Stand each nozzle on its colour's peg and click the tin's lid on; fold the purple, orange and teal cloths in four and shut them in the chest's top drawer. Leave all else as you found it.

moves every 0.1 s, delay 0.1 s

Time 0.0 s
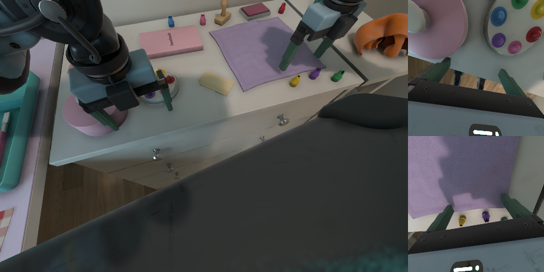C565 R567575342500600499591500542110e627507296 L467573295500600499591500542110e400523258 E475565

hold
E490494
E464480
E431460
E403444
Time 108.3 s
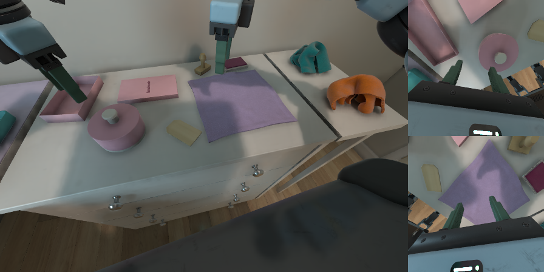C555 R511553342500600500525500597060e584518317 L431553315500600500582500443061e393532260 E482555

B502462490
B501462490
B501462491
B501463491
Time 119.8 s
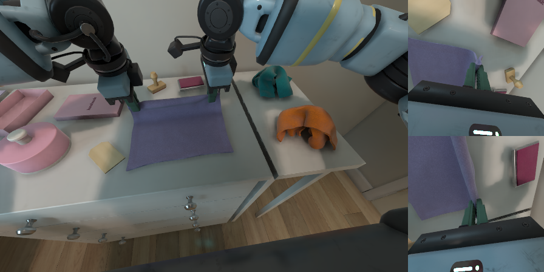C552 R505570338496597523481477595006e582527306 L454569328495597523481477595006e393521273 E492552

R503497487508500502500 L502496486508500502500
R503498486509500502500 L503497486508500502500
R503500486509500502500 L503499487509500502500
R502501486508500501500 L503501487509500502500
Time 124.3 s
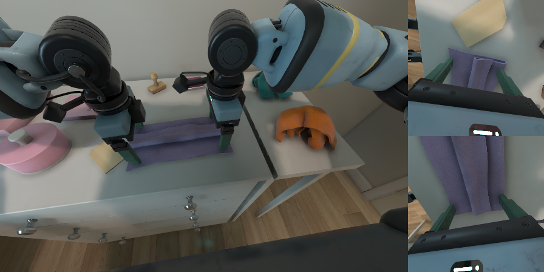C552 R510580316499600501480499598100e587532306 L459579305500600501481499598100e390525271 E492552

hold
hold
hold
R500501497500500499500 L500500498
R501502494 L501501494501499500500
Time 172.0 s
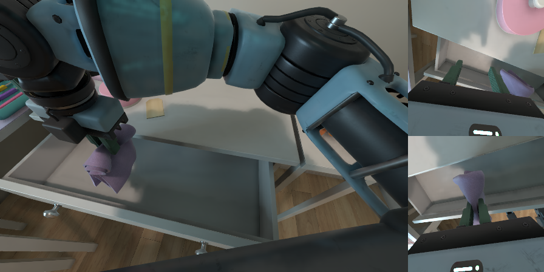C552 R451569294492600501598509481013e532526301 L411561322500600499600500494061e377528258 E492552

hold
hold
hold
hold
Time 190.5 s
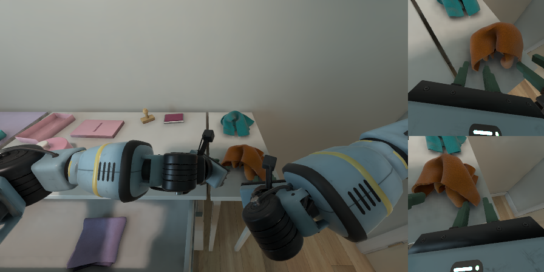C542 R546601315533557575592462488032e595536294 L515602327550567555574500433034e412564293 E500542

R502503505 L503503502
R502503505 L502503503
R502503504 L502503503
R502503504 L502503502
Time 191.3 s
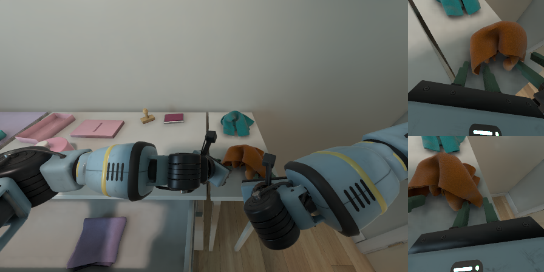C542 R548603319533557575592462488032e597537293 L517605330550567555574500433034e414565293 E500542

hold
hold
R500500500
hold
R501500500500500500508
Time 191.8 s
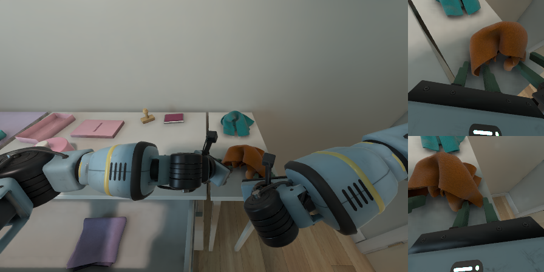C542 R548604320533557575592462488032e597537293 L518605330550567555574500433034e414565293 E500542

hold
R499500501 L500501500
R499500502
R501500504e498495500
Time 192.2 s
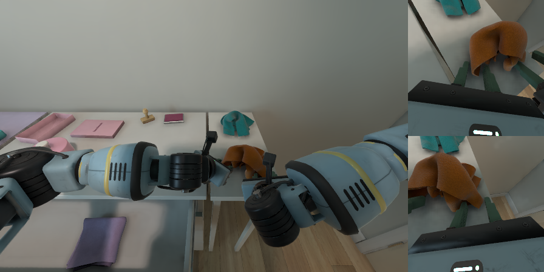C542 R548604320533557575592462488039e598537293 L518605330550567555574500433034e414565293 E500542

R502500505e500495499 Le500503501
R502500504
R502500504 L501498501501500500500
hold
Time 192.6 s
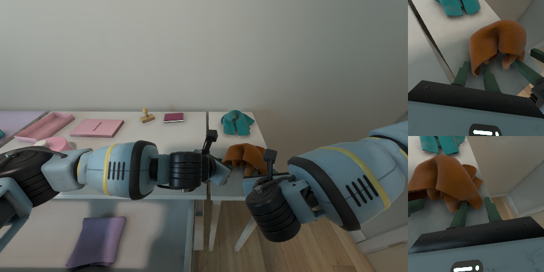C542 R549603321533557575592462489040e598535293 L518604330550567555574500433034e414565293 E500542

hold
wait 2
R499501500500500500485 L499500501500500500487
R497501500500500500470 L499500501499500500476
R497501501
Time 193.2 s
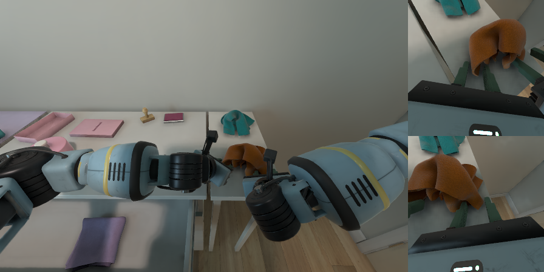C542 R549603321533557575592462488031e598535293 L518604330550567555574500433020e414565293 E500542

R498501501
R499501500
hold
R500500500500500500495 L500500500500500500495
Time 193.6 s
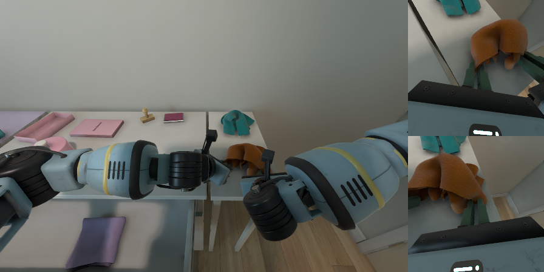C542 R548603321533557575592462488009e597535293 L518604330550567555574500433009e414565293 E500542

R500500500500500500495
hold
hold
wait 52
R500497498498499502536 L498495499
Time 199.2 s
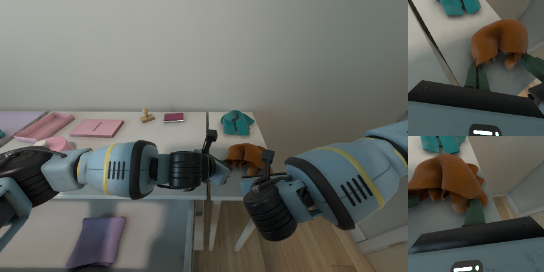C542 R548603321533557575592462488000e597535293 L518604330550567555574500433003e414565293 E500542

R500493496496499504500 L495490498
R500489495495498506500 L490484496
R499488494493498508500 L487482495
R500487493493498508500 L485481495
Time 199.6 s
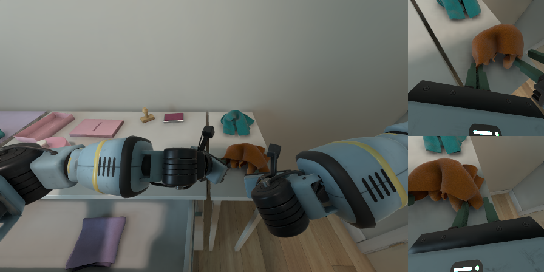C542 R548599319526566571595469493036e604532289 L514598328550567555574500433003e410561293 E500542

R500486494493498508500 L485481495
R502487495492497508500 L484482495
R503487496492495507500e523489480 L483482497500499500500
R506487497493493505500 L482484498501498500500
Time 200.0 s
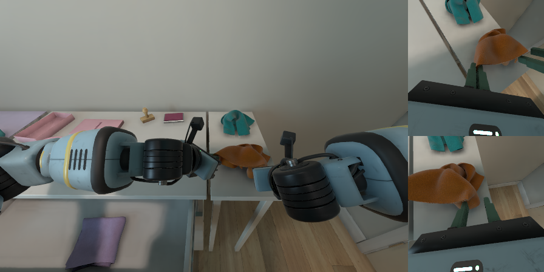C542 R549593317515576564598480501036e614528282 L507590326549567555575500434003e403556291 E500542

R507488499493492504500 L481486498501497499500
R509488500493492504500 L479487499501497499500
R509487500493492504500 L478486500501497500500
R509488500493492503500 L479486499500497500500
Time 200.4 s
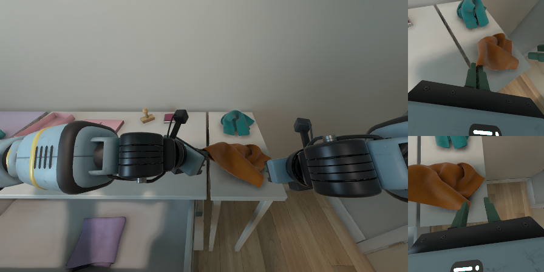C542 R552588317503583556598486514036e625526272 L498584326548566558577500437003e396553287 E500542

R509488500493492503500 L479486499500496500500e483488491
R509487500493492504500 L478486500501496499500
R509487500493492504500 L479487499501497499500
R508489499493493503500 L481488499501497500500
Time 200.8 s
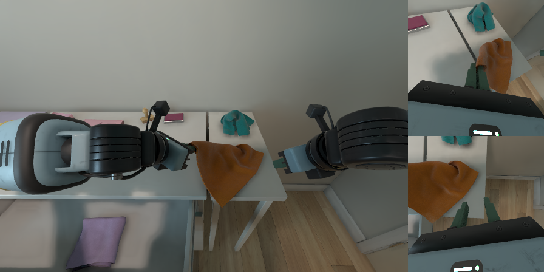C542 R556583317492588547596494527036e632526263 L489578325545565561580500441003e388549282 E500542

R506490499495494503500 L484489500
R505493500496495502500 L487492500500498500500
R503495500497497502500 L491494500
R502497500
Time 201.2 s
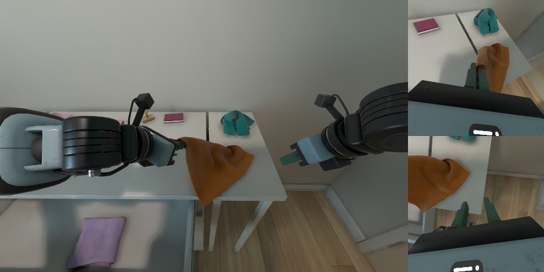C542 R558580317486591540594500534036e634527259 L483575325544564563582500443003e384547279 E500542

L499499500
hold
hold
hold
R497500500499499499514 L497502505500499500500
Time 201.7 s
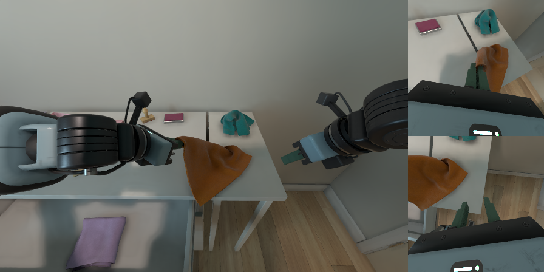C542 R558579316485591540594500534036e635527258 L483574325544564563582500443003e384547279 E500542

R493501500498499499500 L494503510500498500500
R490501500497499499500 L490505515499498500500
R488501500496499498500e489490513 L488505518499498501500
R487501500496499498500 L487506520499497501500
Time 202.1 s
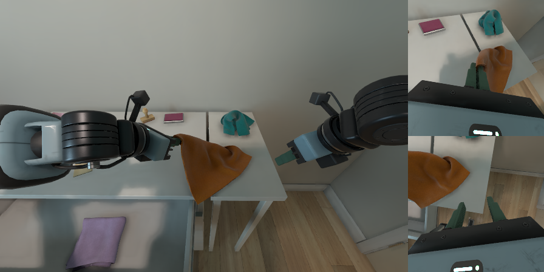C542 R554580316487592536593499536050e631524263 L479576331542565563583500445003e382548278 E500542

R487501500496499498500 L487506520499497501500
R487501500496499499500 L487506519499498501500
R487500500496499499500 L487506519499498501500
R487500500496499498500 L487506520499497500500
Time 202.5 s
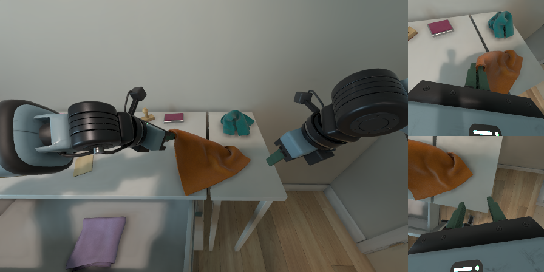C542 R549580316489595530593499537050e626522269 L474578339539567564585500448003e381549277 E500542

R487501500496499498500 L487507520499497500500
R487501500496499498500 L488508519499498501500
R487501500495499499500 L489509519499498501500e501499501
R487501500496499499500 L490510518499497501500
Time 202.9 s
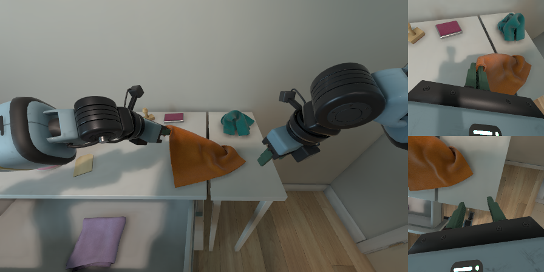C542 R543580316491597524592499539050e620520274 L469582347536568564587500451003e381549277 E500542

R487501500496499498500 L490511518
R487500500496498498500e486493510 L490512518499498500500
R486500500496498499500 L490512519500497500500
R487500500496499499500 L491512518500497501500
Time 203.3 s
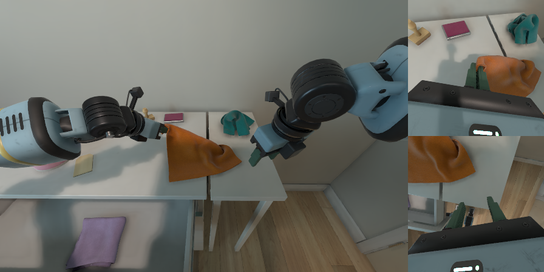C542 R537580316493598518591499541050e613518279 L464587356534569564589500454003e382551278 E500542

R487501500496499498500 L491513518499498501500
R487501500496499498500 L491512518499498500500
R487501500496499498500 L491512518499498500500
R489500500496499499500 L492511516500498500500
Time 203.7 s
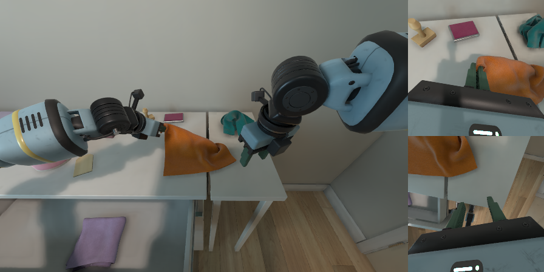C542 R532581316496599511591499542050e607517283 L461592363531570564590500456003e384553279 E500542

R491500500497499499500 L493510514500498501500
R493501500498500499500 L494507511
R494500500499500499500 L496505508500499500500
hold
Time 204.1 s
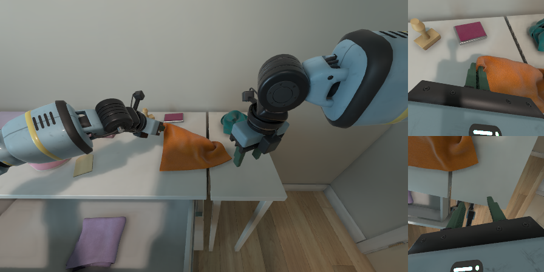C542 R528581316497600508590499543050e603517286 L458595368530570565591500458003e386554280 E500542

hold
L500499500
hold
hold
R499501502499497500490 L500500500499500500522
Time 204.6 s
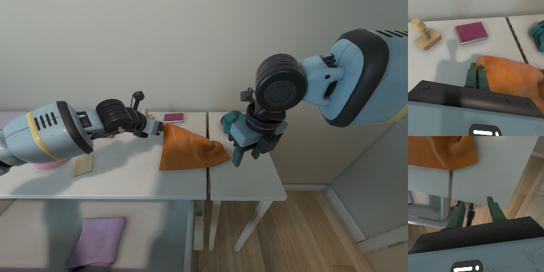C542 R528581316497600508590499543050e602517286 L458596369530570565591500458003e386554280 E500542

R499501503499494500500 L500499499499500500527
R498501505500492500500 L499497497
R498501506500491499500 L497494495
R497501506500489499500e495501503 L495489490
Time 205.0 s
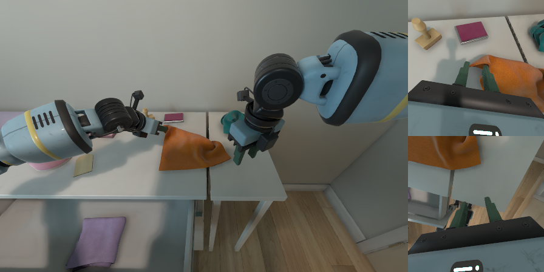C542 R527581318497600507585499552040e601518287 L457594367530571564591500458030e385554280 E500542

R497502506500489500500e496500502 L493485487500499500520
R498502506500490500500 L493487488498497501500
R498501507500490499500 L494491492494494502500
R498501507500489499500 L494492492491491502500
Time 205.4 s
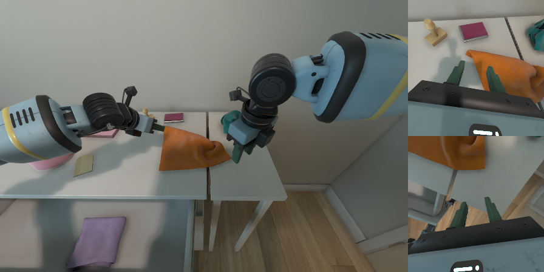C542 R526582321497600506576499565040e600519288 L455589363526573563593499463050e383550278 E500542

R497501507500489499500 L492490490488489503500
R497501506500489499500 L491488488487488503500
R497502506499489500500 L491488488487488503500
R498502507499490500500 L492490488487488504500
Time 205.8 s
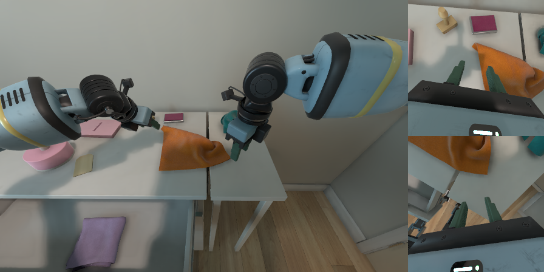C542 R525582324496600505564499577040e598521290 L451584358513585552598498479050e385545281 E500542

R498502507500490499500 L493491489488487504500
R498501506500489499500 L497493489491486501500
R497501506500489499500 L499497490493484499500
R497501506500490500500 L502500491494483498500e509493506
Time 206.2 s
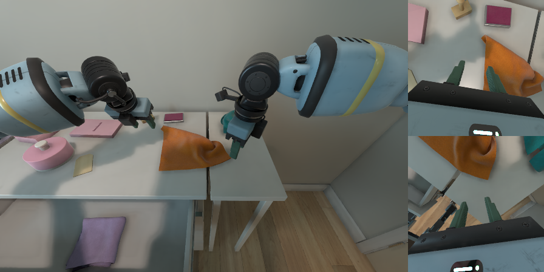C542 R524583326497600503550499586040e595522291 L449581353501592540600498500050e389541283 E500542

R498502506500490500500 L504501493495483497500
R498502507500489499500 L505502492496483497500
R497501507500489499500e492499503 L505502492496483497500
R497501507500490499500 L505502492495483497500
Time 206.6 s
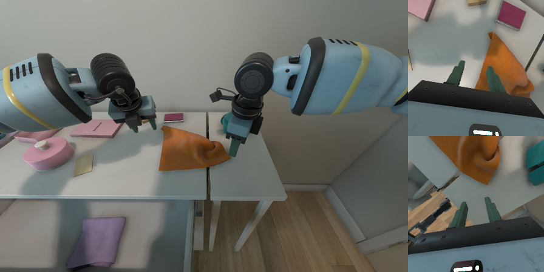C542 R523584329497600502536499593040e593523292 L451582350496594533596495526050e392540285 E500542

R498501506500490499500 L505502492495483497500
R498502506500489500500 L506503492495484497500
R498502506499489500500 L506503492496484497500
R498502507499490499500 L505502491496483497500
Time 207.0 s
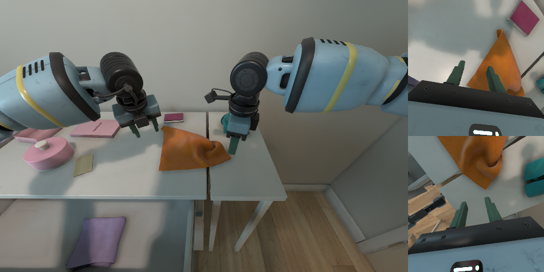C542 R522584332498600501520499598040e591524293 L453583346493597525586494550050e396540288 E500542

R497501507500490499500 L505502491495483497500
R497501506500489499500 L506502492495483497500
R498501506500489500500 L506502492495483497500
R498501507500489500500 L505502492496483497500
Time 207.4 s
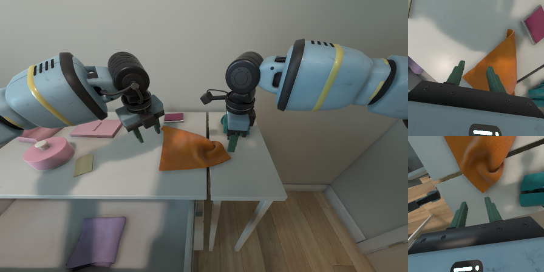C542 R521585335498600500504500600040e588526295 L456584343492598516570495571050e399541289 E500542

R498501507500490499500 L506502491496483497500
R497502506500490499500 L506502491495484497500
R498503506500489499500 L506502491495484497500
R498505506500489499500e493501502 L506503492495483498500
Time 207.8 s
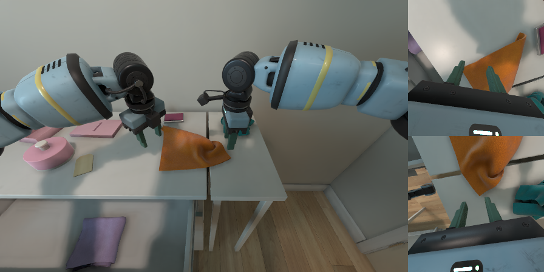C542 R520586337500600500488500599040e585527296 L458585339493599507550497586050e401542290 E500542

R497508507500490500500e493501502 L507505492496483497500
R497511506500490500500e494506503 L508509493497483497500
R497514506500489500500e495509503 L509512494498482497500
R497515506500489500500 L510516495499483498500
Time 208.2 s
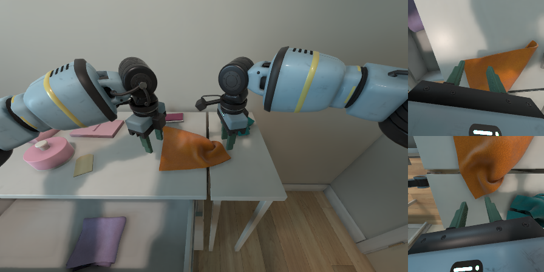C542 R519590340500600499473501596040e583530297 L462588336496600501526500597050e402545291 E500542

R497516505500490500500 L511519495499483498500
R497514504501490500500 L510518496500484498500
R498513504501492500500 L508515496500486498500
R499510503500494500500 L506511497500490498500e500503500
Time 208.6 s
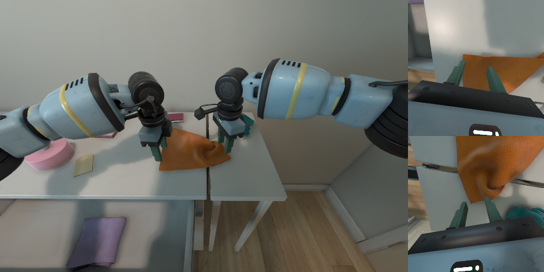C542 R517597342500600500459500591040e581534298 L466596334499600499503501600050e403549292 E500542

R499507502500496500500 L505508498500493499500
R499503501
hold
R500500500 L500500500
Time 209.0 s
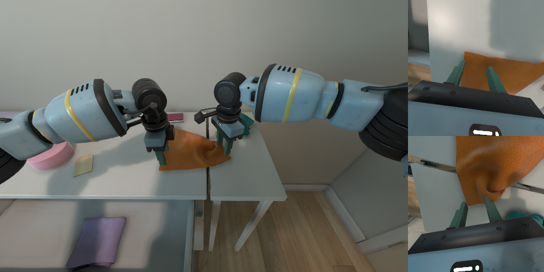C542 R517598343500600500456500590040e580535298 L467598333500600499496501600050e403549292 E500542

hold
R500501500 L500501500
R500504500 L500504500
R499508500 L500508500
R499510500 L500510500
R499510500 L500510500
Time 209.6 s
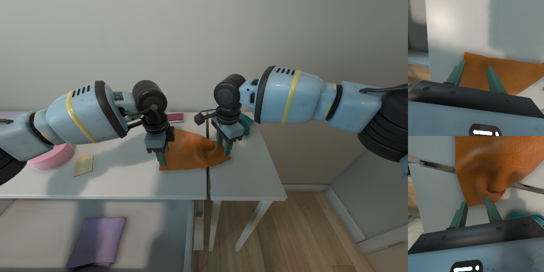C542 R517601343500600500456500590040e580537299 L467600333500600499496501600050e403551292 E500542

R499510500 L501509500501500499500
R499510499 L501508500
R499508499 L500508499
R500506500 L500506499
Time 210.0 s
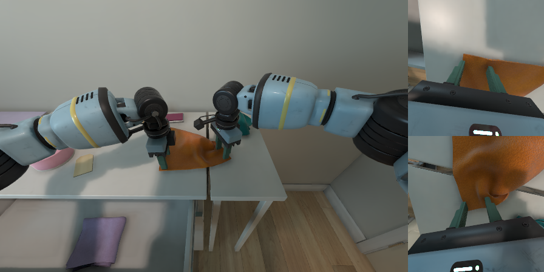C542 R516605342500600499456500590040e580539299 L467604333500600500496500600050e403553291 E500542

R500503500 L500503500
R500501500
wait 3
R500501500 L500501500
R500502500 L500503500
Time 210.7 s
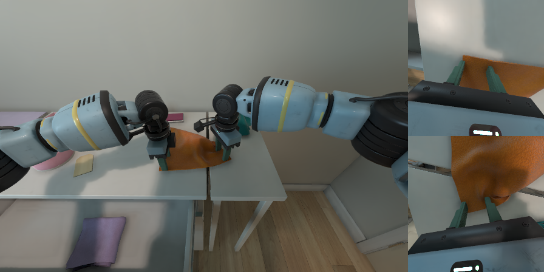C542 R516606342500600500456500590040e579539299 L467605333500600500496500600050e403553291 E500542

R500503500 L500504500
R500504500 L500504500
hold
hold
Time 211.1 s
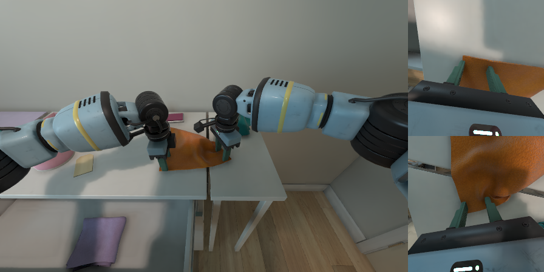C542 R516607343500600500456500590040e579540299 L467606333501600500496500600050e403553291 E500542

R500504500
R500504500500500500494 L500504500500500500493
L500503501
R499503502500500500490 L500503502499500500490
R499503503 L499504504499500500492
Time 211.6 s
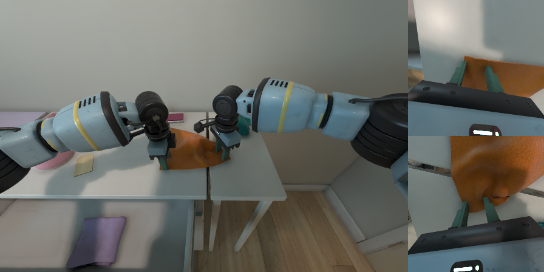C542 R516607343500600500456499590027e579540299 L467606334501600500496500600038e403553291 E500542

R499504503500499500496 L499504505500500500490
R499504503 L500503504
R499504503499500500495 L500503504500500500493
R499504503 L499504505
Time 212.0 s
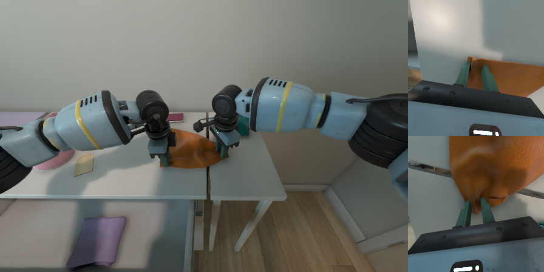C542 R516607344499600500455500589018e578540299 L467606335501600500496500600022e404553292 E500542

R499504503500500500493 L499504505500500501493
R499504504 L500503504
R499504504500500500496 L500503504499500500492
R499504503 L499504505499500500493
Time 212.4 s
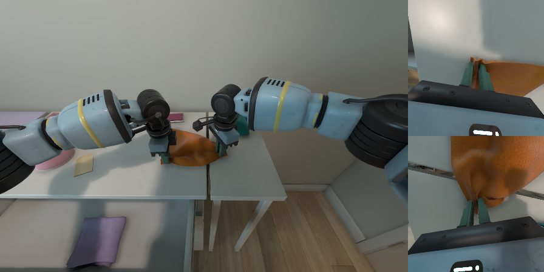C542 R515607345499600500455499589007e577541300 L467606337500600500496500600008e405553292 E500542

R499503503 L499504504500500500500
R499504503 L499504504
R498504504 L499504505
L499504504
